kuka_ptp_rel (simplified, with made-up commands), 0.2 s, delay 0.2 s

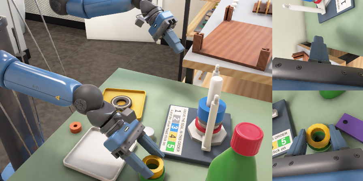R joints 4 -7 89 -15 -31 -161, 559 -274 893, 78 -18 -60, -22 -97 0, 53. L joints -1 -5 109 31 -57 53, 555 108 1021, 70 -45 -56, -47 30 -83, 0. Torso joints 806. Base. Camera 644 -693 1418, -23 78 -58, 96 28 -1

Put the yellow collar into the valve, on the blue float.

R: PTP_REL {A1 -0.01, A2 -0.20, A3 1.19, A4 0.40, A5 -0.96, A6 -0.47}
R: GRIP(42.6)
